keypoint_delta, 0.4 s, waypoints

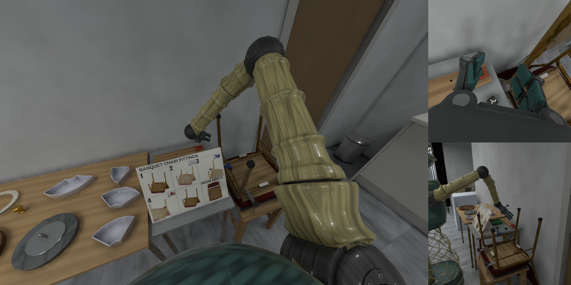R -72 623 792, 21 70 68, 96 0 -29, 66. Camera 1520, 0 65 76, 100 0 0

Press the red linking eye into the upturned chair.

R433519528591490503553490438
